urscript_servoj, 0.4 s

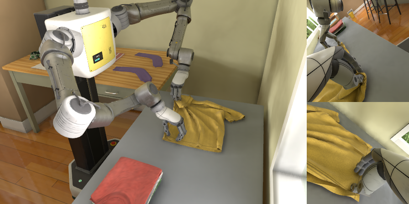R joints 57 52 -89 125 19 -74 97, 557 -131 21, -1 0 -100, 100 6 0, 32, tips 15 27 134, 24 75 136, 7 75 136, -11 75 131. L joints 85 65 -118 130 74 -14 -10, 461 154 36, 0 0 -100, 0 100 0, 0, tips 18 -44 132, 24 -61 134, 6 -61 134, -11 -58 132. Torso joints 698. Base. Camera 861 -892 700, -39 75 -53, 90 43 -5
servoj([0.9871, 0.9136, -1.5521, 2.1780, 0.3294, -1.2933, 1.6907]) # right
rq_move(176) # right
set_thumb([0.015, 0.027, 0.134]) # right
set_index([0.024, 0.075, 0.136]) # right
set_middle([0.007, 0.075, 0.136]) # right
set_ring([-0.011, 0.075, 0.131]) # right
servoj([1.4786, 1.1402, -2.0628, 2.2620, 1.2982, -0.2481, -0.1819]) # left
rq_move(255) # left
set_thumb([0.018, -0.044, 0.132]) # left
set_index([0.024, -0.061, 0.134]) # left
set_middle([0.006, -0.061, 0.134]) # left
set_ring([-0.011, -0.058, 0.132]) # left
set_torso([0.698])
set_base([0.000, 0.000, 0.0000])

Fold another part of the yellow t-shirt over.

servoj([0.9799, 0.9105, -1.5535, 2.1711, 0.3194, -1.2878, 1.6916]) # right
set_thumb([0.014, 0.027, 0.134]) # right
set_index([0.024, 0.074, 0.136]) # right
set_middle([0.007, 0.074, 0.136]) # right
set_ring([-0.011, 0.073, 0.131]) # right
servoj([1.4796, 1.1392, -2.0636, 2.2612, 1.3008, -0.2475, -0.1834]) # left
set_thumb([0.018, -0.052, 0.129]) # left
set_index([0.024, -0.055, 0.132]) # left
set_middle([0.006, -0.059, 0.133]) # left
set_ring([-0.011, -0.058, 0.131]) # left
set_base([0.000, 0.000, 0.0003])
